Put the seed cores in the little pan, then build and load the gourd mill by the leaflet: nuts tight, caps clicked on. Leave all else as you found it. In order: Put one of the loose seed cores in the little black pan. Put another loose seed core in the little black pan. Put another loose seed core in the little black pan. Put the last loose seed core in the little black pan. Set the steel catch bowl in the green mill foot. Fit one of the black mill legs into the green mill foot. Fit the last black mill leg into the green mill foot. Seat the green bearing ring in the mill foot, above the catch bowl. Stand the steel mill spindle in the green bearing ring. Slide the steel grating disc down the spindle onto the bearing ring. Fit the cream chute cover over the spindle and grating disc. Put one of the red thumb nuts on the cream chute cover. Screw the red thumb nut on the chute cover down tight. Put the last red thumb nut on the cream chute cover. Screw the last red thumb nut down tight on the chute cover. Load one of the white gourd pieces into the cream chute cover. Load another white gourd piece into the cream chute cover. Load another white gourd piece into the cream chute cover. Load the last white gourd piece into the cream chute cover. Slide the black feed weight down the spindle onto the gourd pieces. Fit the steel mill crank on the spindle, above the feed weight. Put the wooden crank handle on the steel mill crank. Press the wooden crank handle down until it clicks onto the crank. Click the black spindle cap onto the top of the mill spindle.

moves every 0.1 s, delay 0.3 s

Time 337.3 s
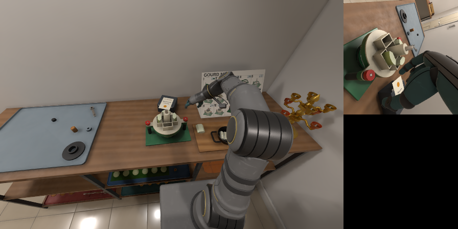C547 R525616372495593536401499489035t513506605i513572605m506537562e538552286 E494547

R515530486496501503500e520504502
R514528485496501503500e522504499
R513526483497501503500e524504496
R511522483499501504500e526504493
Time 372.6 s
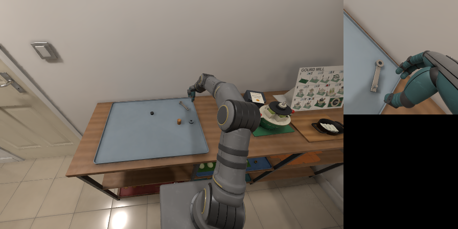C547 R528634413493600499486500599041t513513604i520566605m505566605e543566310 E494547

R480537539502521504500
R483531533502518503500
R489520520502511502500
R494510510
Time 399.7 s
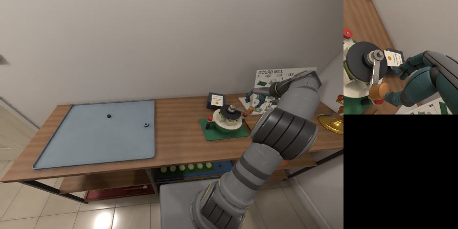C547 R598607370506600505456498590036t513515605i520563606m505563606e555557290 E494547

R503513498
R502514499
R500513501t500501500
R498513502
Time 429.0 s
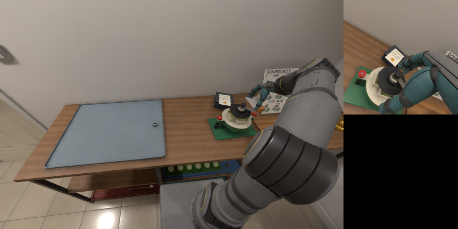C547 R586591355481598499516504599070t513498605i520581606m506580606e540549272 E494547

done
